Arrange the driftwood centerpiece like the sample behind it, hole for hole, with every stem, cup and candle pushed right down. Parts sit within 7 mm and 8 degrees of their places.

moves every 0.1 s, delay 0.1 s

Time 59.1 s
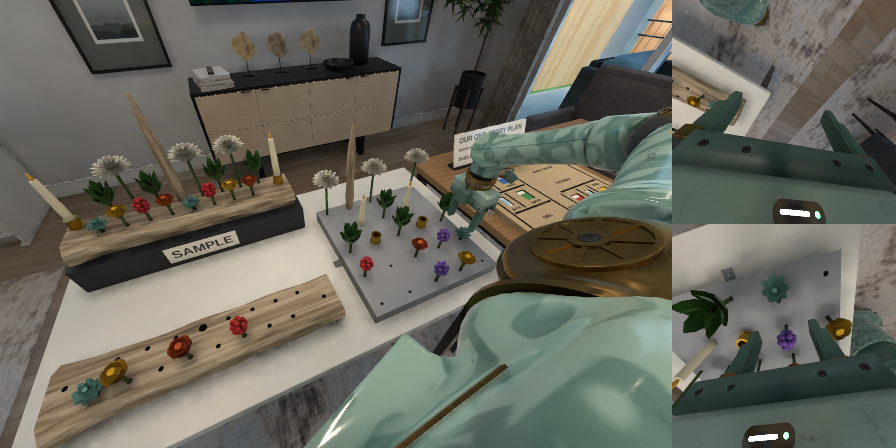C544 R596629384501600498541498409066e603540323 L376577208500600501428500431110e395539140 E457544

R522522511
R509519505
R501512501
hold
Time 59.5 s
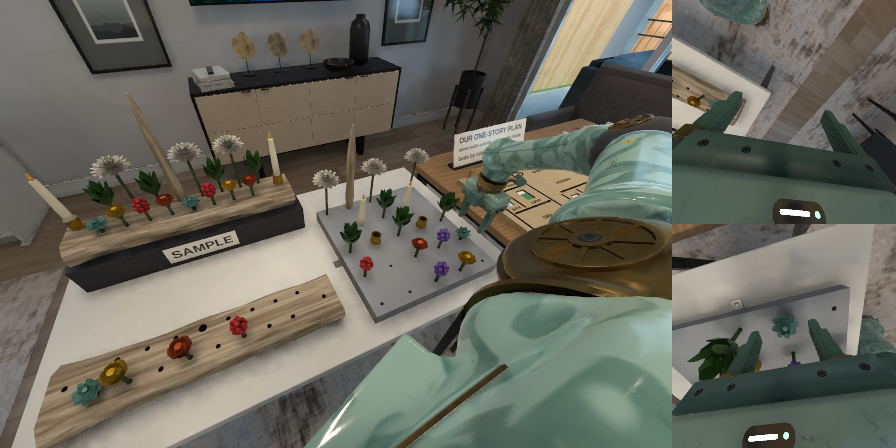C544 R604636388501600498541498409066e599545327 L376576208500600501428500431110e395539140 E457544

hold
hold
R497512499500499500500
R495523498
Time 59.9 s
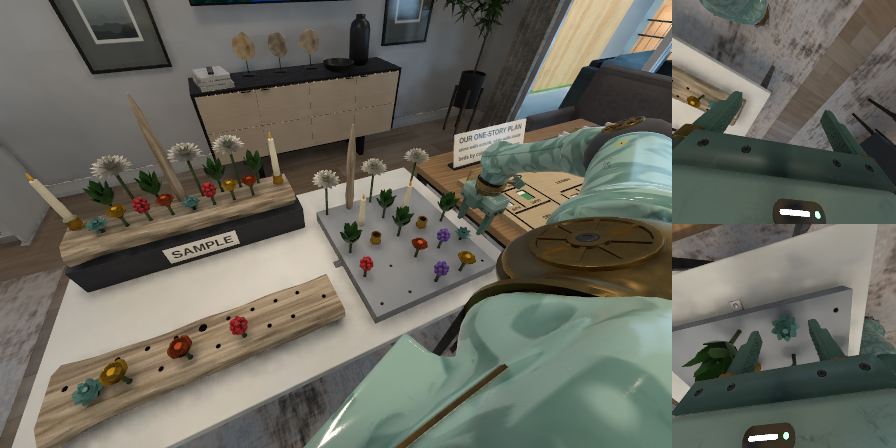C544 R603637388502600499541498409066e598545328 L376577208500600500428500431110e395539140 E457544

R495527498
R497524499
R499517499
R500510500
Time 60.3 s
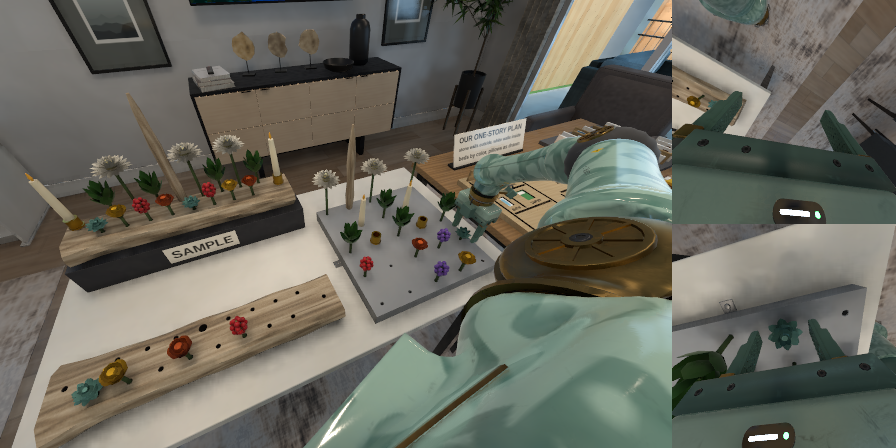C544 R602647387502600498542498409066e595550330 L376577208500600500428500431110e395539140 E457544

hold
R500502500
hold
R500501500500500500477
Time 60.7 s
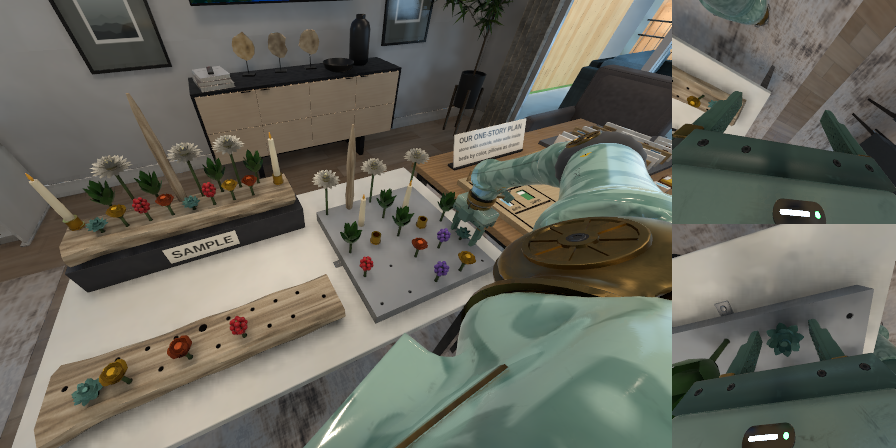C544 R602648387502600499542498409066e594551331 L376577208500600500428500431110e395539140 E457544

hold
hold
hold
R500497500
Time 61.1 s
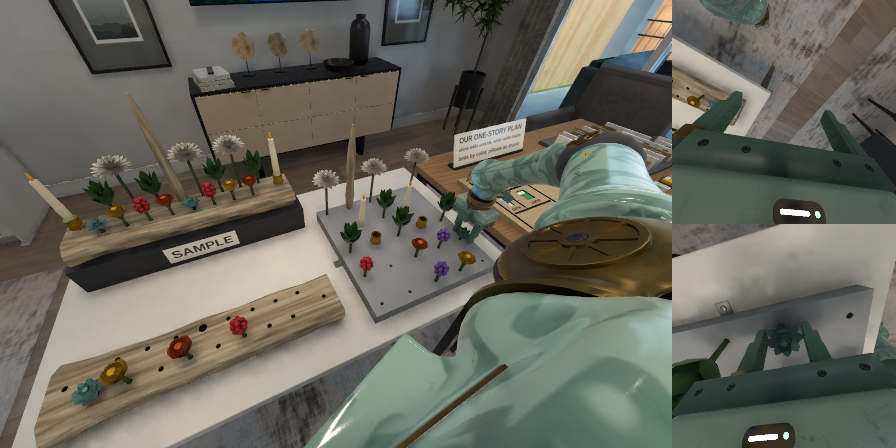C544 R602648387502600498542498409047e594551331 L376577208500600500428500431110e395539140 E457544

R500490500
R501482500
R501475500
R499467499
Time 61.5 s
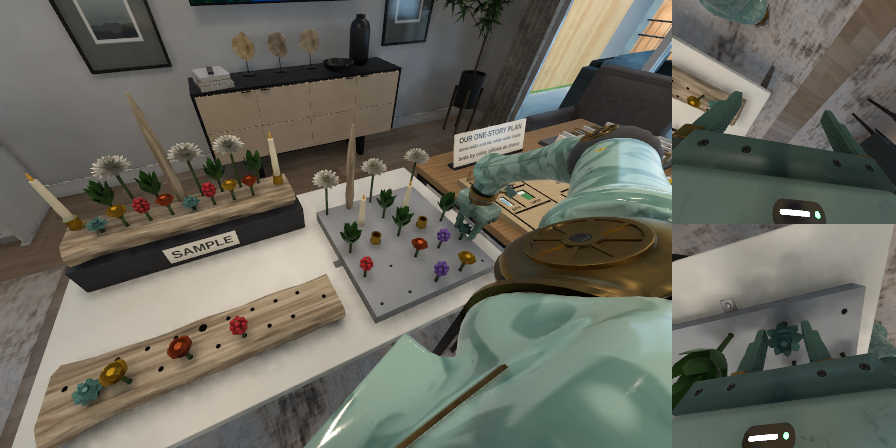C544 R602641387502600499542498409047e598546329 L376577208500600500428500431110e395539140 E457544

R497461498
R489457494
R479456489
R467463482
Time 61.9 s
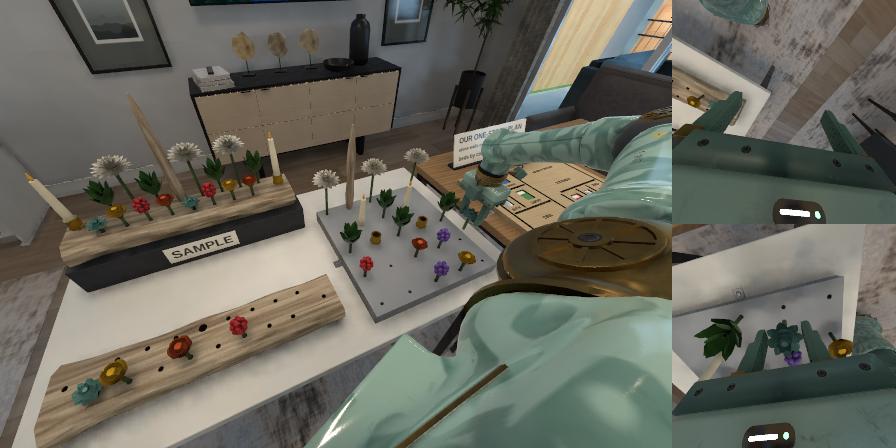C544 R595621384502600499542498409047e605538321 L376577208500600500428500431110e395539140 E457544

R457476477
R450488474
R447495473e502497497
R447498472e500501500
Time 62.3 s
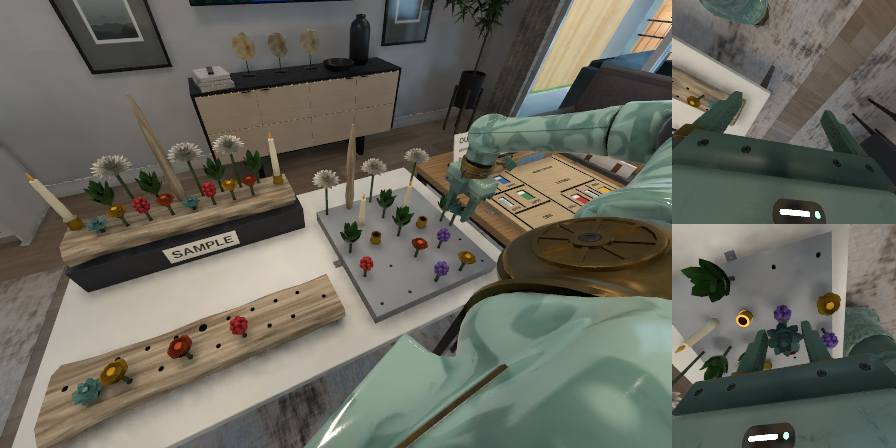C544 R575616374502600500542499409047e607533317 L376577208500600500428500431110e395539140 E457544

R446500472
R447500471
R447500472
R447499472
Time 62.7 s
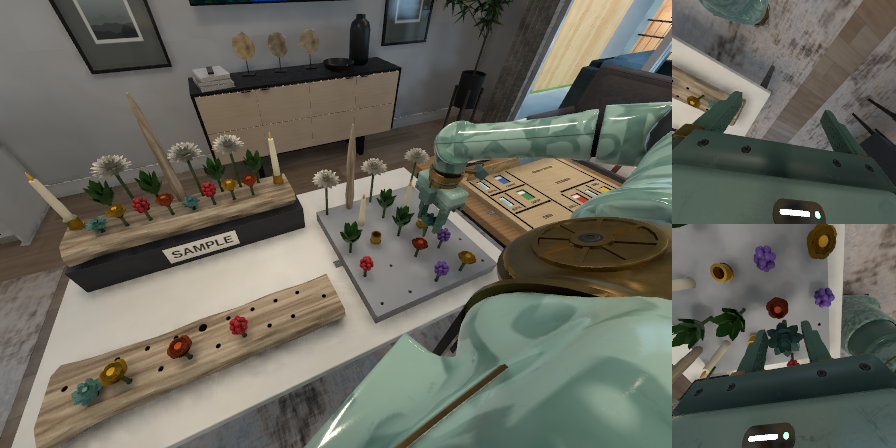C544 R553615363502600500542499409047e605535320 L376576208500600500428500431110e395539140 E457544

R447499472
R448499472
R448499472
R448499473
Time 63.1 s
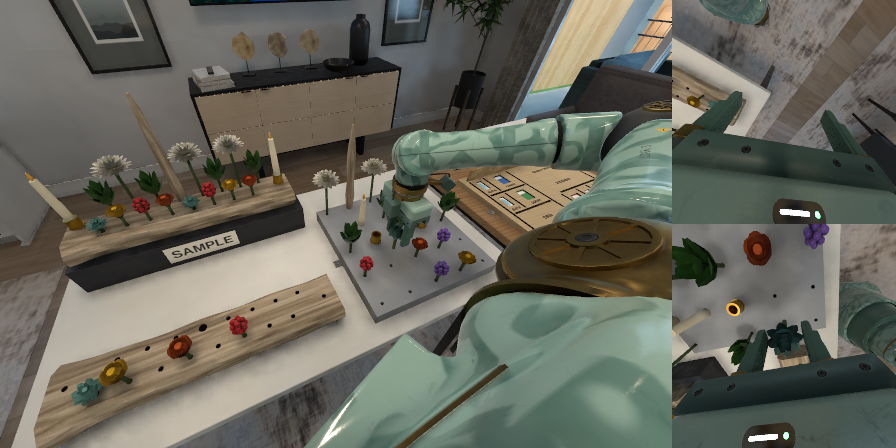C544 R534614353502600500542499409047e598542329 L376576208500600500428500431110e395539140 E457544

R448499473
R448499473e461522525
R448498473
R448498473
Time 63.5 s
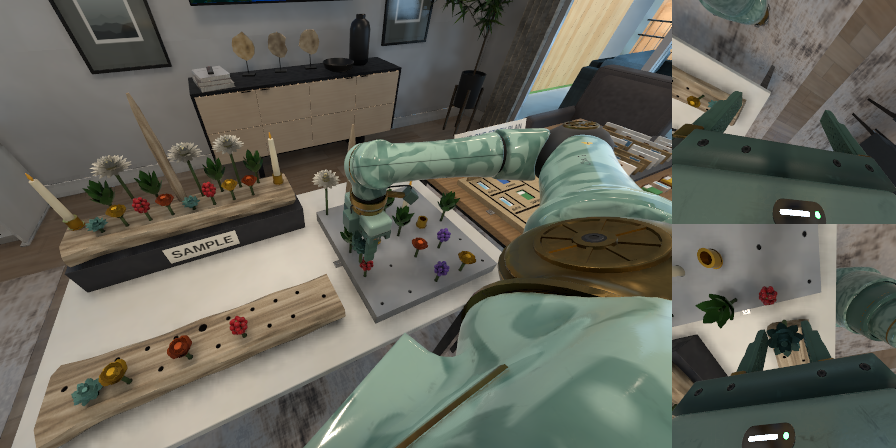C544 R509613341502600501542500409047e582552339 L376577208500600500428500431110e395539140 E457544

R448499472
R448499472
R448499472
R448498473
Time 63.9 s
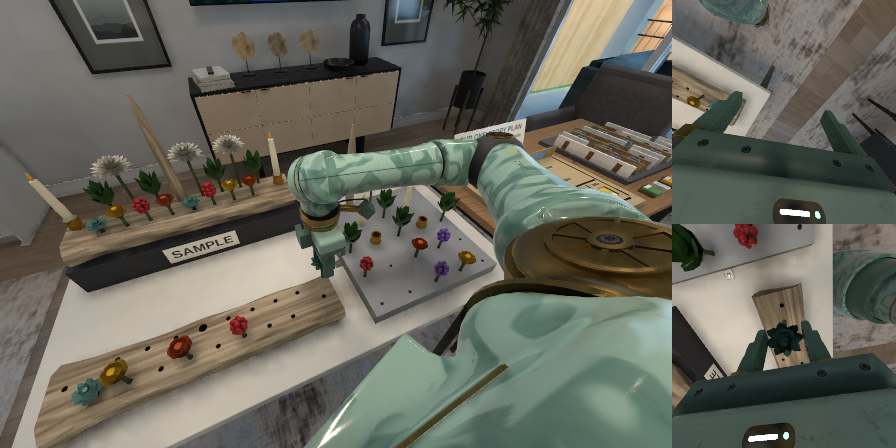C544 R490613331502600501542500409047e559559346 L376577208500600500428500431110e395539140 E457544

R448498473
R448498473
R448498473
R448498472
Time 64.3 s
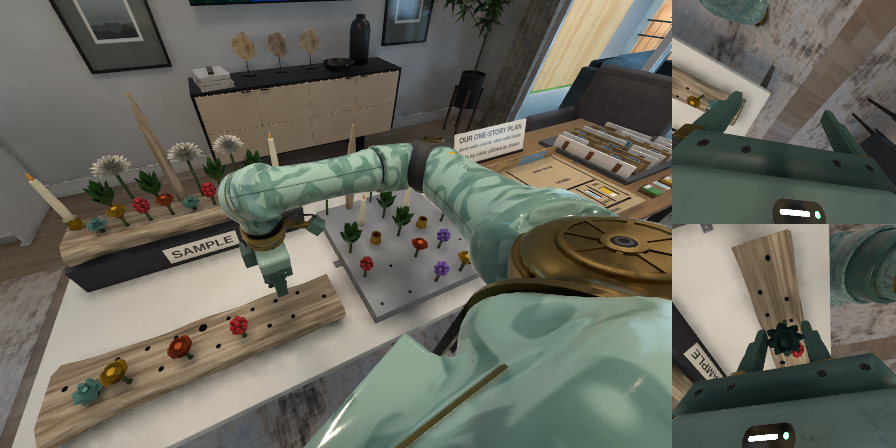C544 R466611319502600501542500409047e534560346 L376577208500600500428500431110e395539140 E457544

R448499472
R449504473
R451512474e452509477
R458524478
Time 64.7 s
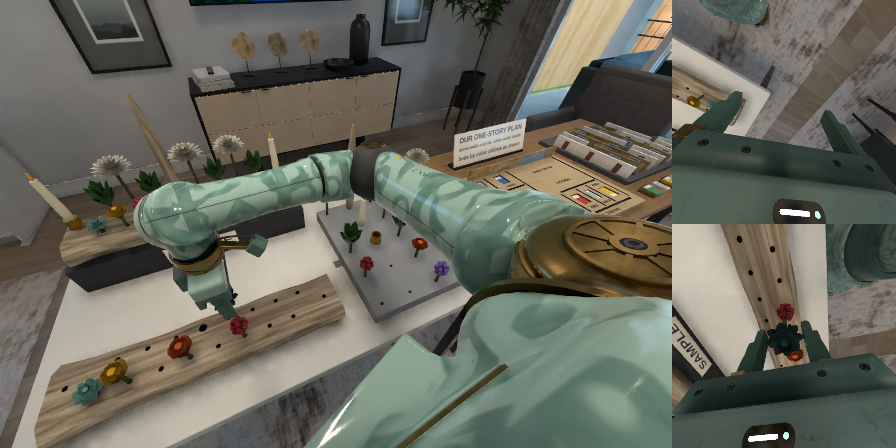C544 R445614308502600501542500409047e511561339 L376577208500600500428500431110e395539140 E457544

R469538485
R482540492
R493533497
R499520500
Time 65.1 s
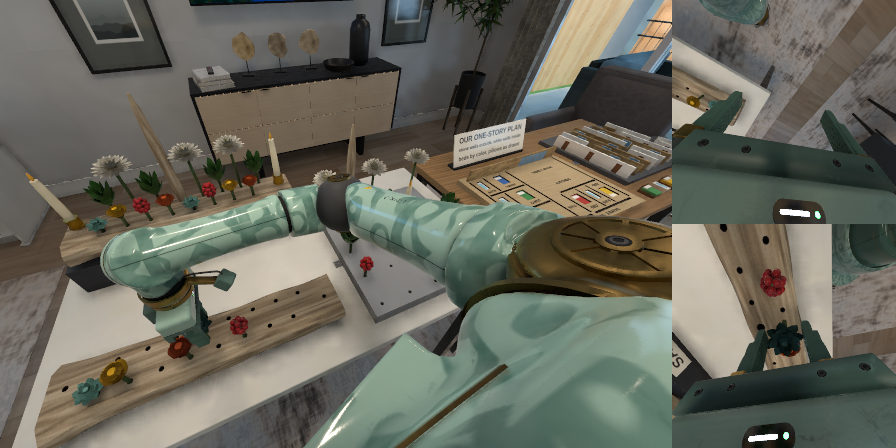C544 R438627304502600501542501409047e504570331 L376577208500600500428500431110e395539140 E457544

R501510500
hold
hold
hold
R504507503
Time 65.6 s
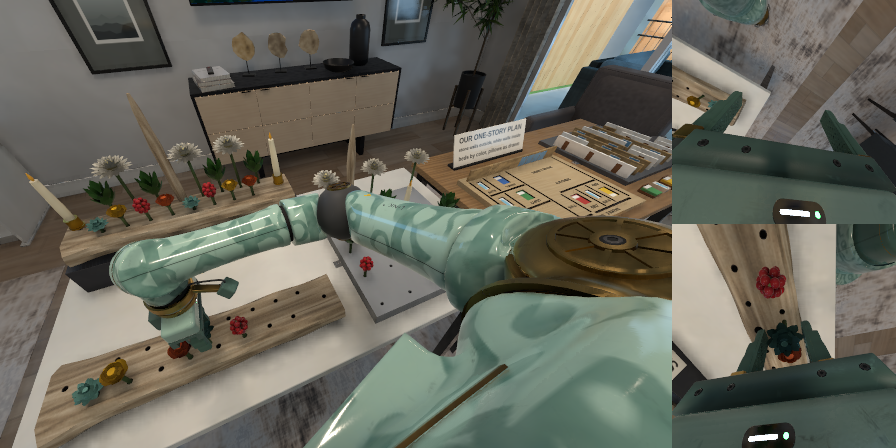C544 R438629304501600501542501409047e504572330 L376577208500600500428500431110e395539140 E457544

R507512505
R506515505
R503515502
R501517500
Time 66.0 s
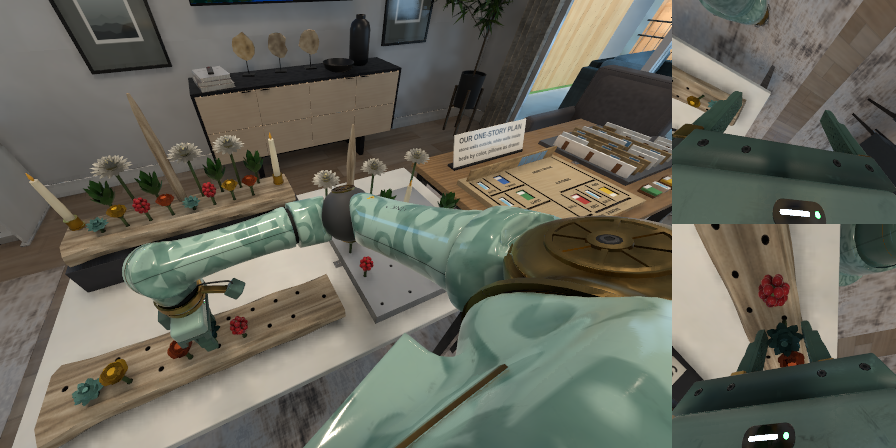C544 R440634306501600501542501409047e506575330 L376577208500600500428500431110e395539140 E457544

R500518499
R501520500
R502525500500500500504
R502524501
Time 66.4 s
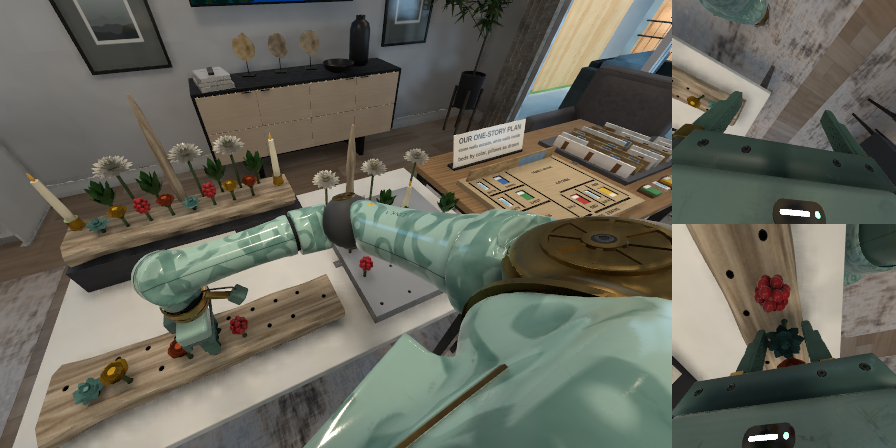C544 R439638306500600501542501409048e506578329 L376577209500600501428500431110e395539140 E457544

R503522501
hold
R503514502
hold
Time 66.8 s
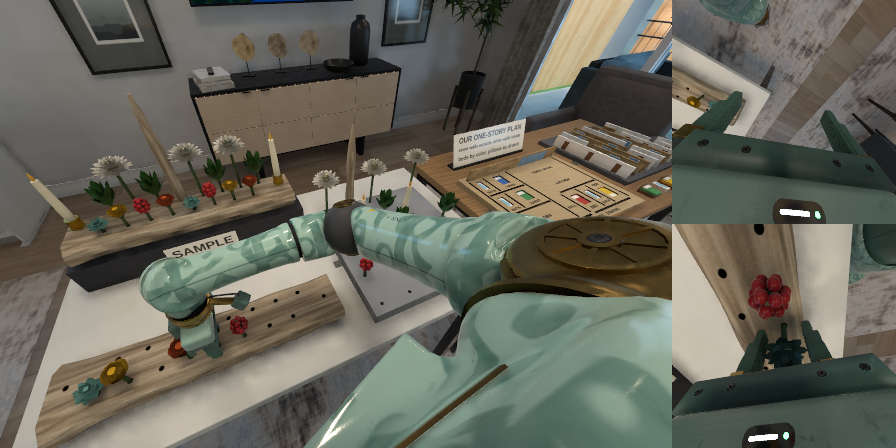C544 R439642306499600501543501410047e507579328 L376577208500600501428500431110e395539140 E457544

hold
hold
hold
R501504501
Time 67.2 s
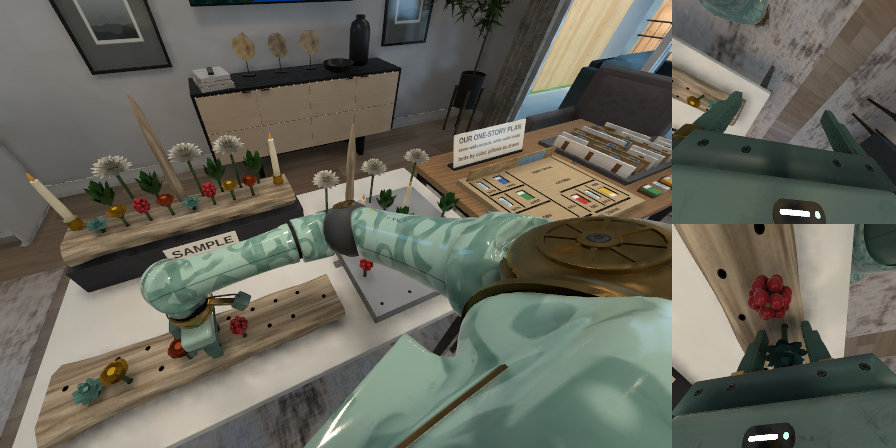C544 R439642306499600501543501410047e507579328 L376577208500600501428500431110e395539140 E457544

R500499500500500500500
R499499500
R498500500
R499504499
